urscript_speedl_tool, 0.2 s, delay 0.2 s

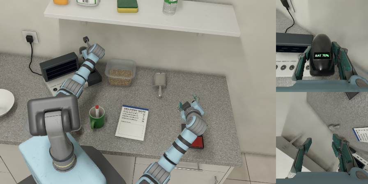R 299 948 800, 8 45 89, -68 67 -29, 64. L -219 1040 1195, -36 65 67, 83 -10 55, 58. Camera 1228, 5 75 66, 100 -7 0

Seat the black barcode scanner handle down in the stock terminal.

speedl(in_tool([0.000, 0.000, 0.000, 0.00, 0.00, 0.00]), a=5) # right
rq_move(120) # right
speedl(in_tool([0.006, -0.014, 0.014, 0.00, 0.00, 0.00]), a=5) # left
rq_move(192) # left
